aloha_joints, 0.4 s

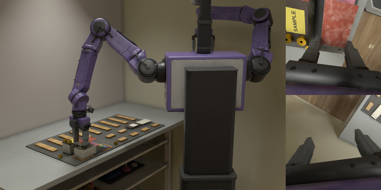R joints 142 19 60 82 102 112 -167, 483 -75 461, 0 0 -100, 0 100 0, 94. L joints 154 40 -81 126 69 -26 5, 67 564 88, 0 0 -100, -63 -78 0, 55. Torso joints 825. Base. Camera -1448 280 678, 97 -1 -24, -1 -100 -1
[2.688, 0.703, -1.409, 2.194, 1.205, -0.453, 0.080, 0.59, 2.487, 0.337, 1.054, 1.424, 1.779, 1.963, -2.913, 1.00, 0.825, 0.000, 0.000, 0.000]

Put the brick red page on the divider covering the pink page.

[2.693, 0.714, -1.408, 2.191, 1.209, -0.440, 0.066, 0.50, 2.487, 0.337, 1.054, 1.425, 1.779, 1.963, -2.913, 1.00, 0.825, 0.000, 0.000, 0.000]
